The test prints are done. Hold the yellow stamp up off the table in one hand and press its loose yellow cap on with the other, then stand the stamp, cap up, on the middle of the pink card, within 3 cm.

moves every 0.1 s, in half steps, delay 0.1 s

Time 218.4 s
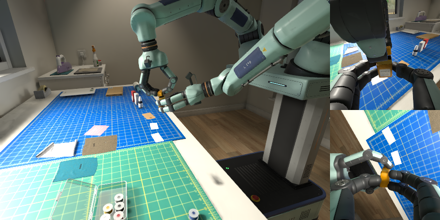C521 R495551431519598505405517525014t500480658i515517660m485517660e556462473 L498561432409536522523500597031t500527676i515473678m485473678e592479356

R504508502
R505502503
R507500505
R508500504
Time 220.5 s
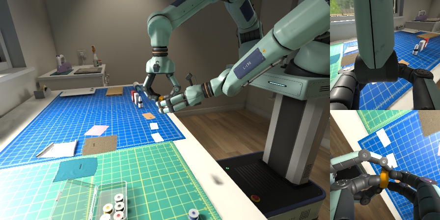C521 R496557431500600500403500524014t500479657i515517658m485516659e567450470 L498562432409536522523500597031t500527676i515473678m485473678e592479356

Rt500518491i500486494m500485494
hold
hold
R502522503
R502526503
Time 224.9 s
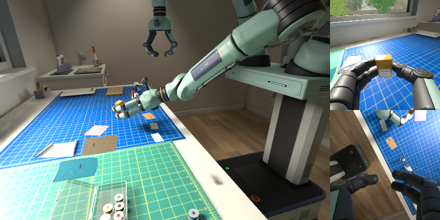C521 R495517486500600499403500524030t500473659i515526660m485526660e575412503 L452564424407535513514500599031t500526676i515473678m485473678e576486373

R500504533 L420510486498492501500
R500500516 L428516486498492501500
L439522487500492500500
R500500500 L453532492500494500500
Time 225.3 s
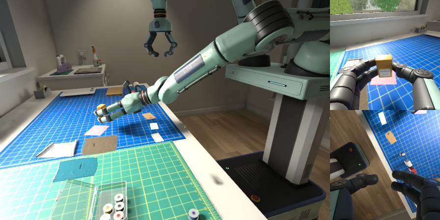C521 R495518493500600500403500524030t500473659i515526660m485526660e574411508 L435567421406534508509501600031t500526676i515473678m485473678e569493384

L468536495498494501500
L485538497
L494532499
L499522498
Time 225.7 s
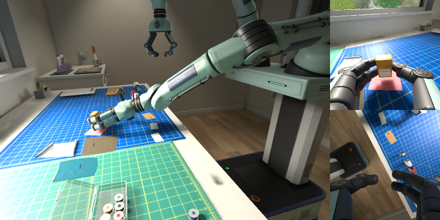C521 R495518493500600500403500524030t500473659i515526660m485526660e574411508 L429575420406534505505501600031t500526676i515473678m485473678e566503392

L500512500
hold
hold
hold
L501502502t500481493i500515495m500515495
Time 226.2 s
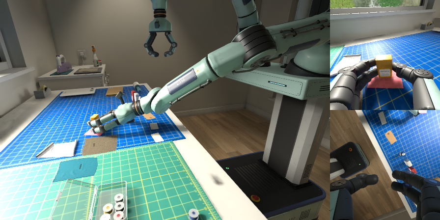C521 R495518493500600500403500524030t500473659i515526660m485526660e574411508 L429577420406534505505501600031t500526676i515473678m485473678e566506393

Lt500497499i500503499m500503499
Lt500501500i500499500m500499500
hold
Lt500501500
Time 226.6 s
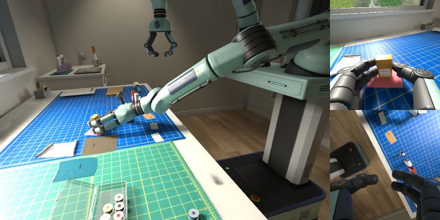C521 R495518493500600500403500524030t500473659i515526660m485526660e574411508 L429577420406534505505501600035t500528676i515471678m485471678e566506394

Li500499500m500499500
L500498500t500503500i500496500m500496500
L500494500t500501500i500498500m500498500
L502492499t500505500i500496500m500496500
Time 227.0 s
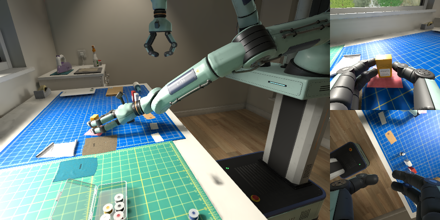C521 R495518493500600500403500524030t500473659i515526660m485526660e574411508 L429577420406534505505501600039t500530676i515469678m485469678e566506393

L506492498t500507500i500494500m500494500
L516490498t500510500i500491500m500491500
L526486497t500511500i500489500m500489500
L544478498t500509500i500492500
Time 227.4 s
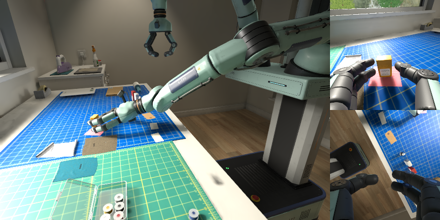C521 R495518493500600500403500524030t500473659i515526660m485526660e574411508 L432575420406534505505501600055t500539677i515461678m485462678e567503391

L560468496
L569456497
L569448497
L564440498
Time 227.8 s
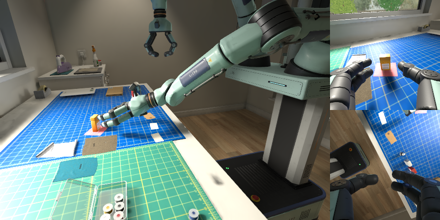C521 R495518492500600500403500524030t500473659i515526660m485526660e574411508 L445568419406534504505501600068t500546677i515455678m485456678e571493381

L559438497
L543450497
L526464497
L512482499
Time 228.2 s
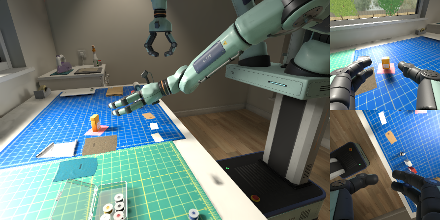C521 R495518493500600500403500524030t500473659i515526660m485526660e574411508 L456556418406534505505501600068t500546677i515455678m485456678e577480372

hold
hold
hold
hold
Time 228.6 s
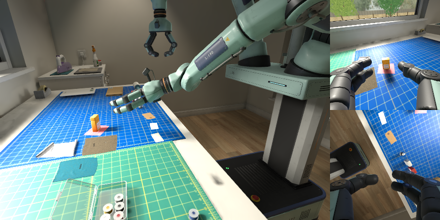C521 R495518493500600500403500524030t500473659i515526660m485526660e574411508 L457555418406534505505501600068t500546677i515455678m485456678e578478371

hold
hold
hold
hold
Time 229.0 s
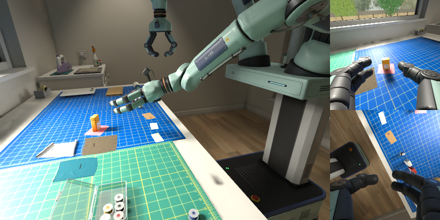C521 R495518493500600500403500524030t500473659i515526660m485526660e574411508 L457555418406534505505501600068t500546677i515455678m485456678e578478371

hold
hold
hold
hold
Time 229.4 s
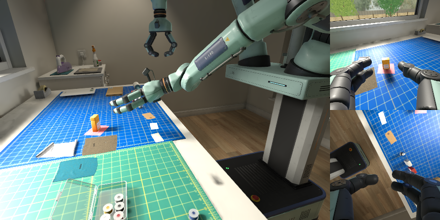C521 R495518493500600500403500524030t500473659i515526660m485526660e574411508 L457555418406534505505501600068t500546677i515455678m485456678e578478371

done
